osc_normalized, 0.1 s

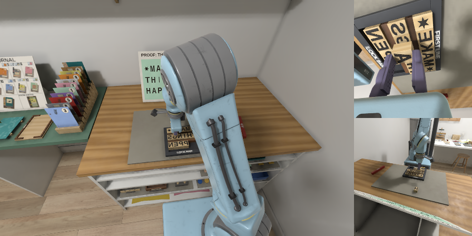R 465 131 86, 1 1 -100, 100 -2 1, 29. Camera 20 175 620, 68 -8 -72, -12 -99 0

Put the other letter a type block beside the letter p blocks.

[-0.085, -0.124, -0.007, -0.003, 0.004, 0.006, 1.00]
